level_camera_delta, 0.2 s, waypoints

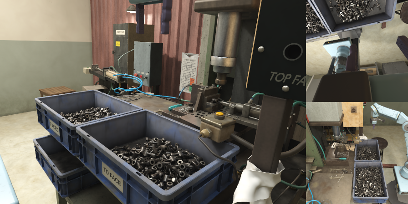R -28 -20 529, 0 100 0, 67 0 -74, 72. Base. Camera 396, 1 29 96, 100 -4 0

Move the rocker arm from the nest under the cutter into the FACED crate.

R514511512505500496460 B500500500
